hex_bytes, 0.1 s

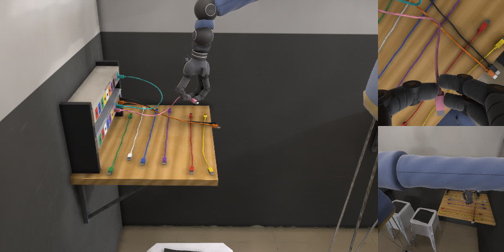R 12 542 1254, -16 99 0, 82 13 56, 2, tips 0 -15 158, 15 4 160, -15 14 161. Base. Camera 1557, 0 47 88, 100 -1 0

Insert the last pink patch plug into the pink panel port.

86878A77E7C17F899CFFF800800800800800800800800800800800800
